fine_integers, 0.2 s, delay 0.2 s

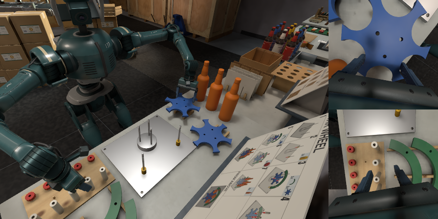R 514 -379 130, -3 27 -96, 100 9 0, 60. L 456 336 71, 4 -16 -99, -96 -26 0, 98. Base. Camera 905 -426 724, -48 59 -65, 76 65 3
51363,-37950,13018,-19689,-21599,-2709,5957,45597,33564,7104,24123,-18390,2040,9826,0,0,0

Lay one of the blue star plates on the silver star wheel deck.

51353,-37979,12985,-19688,-21600,-2714,5957,45830,27752,14016,24479,-17870,2058,8849,-20,19,0
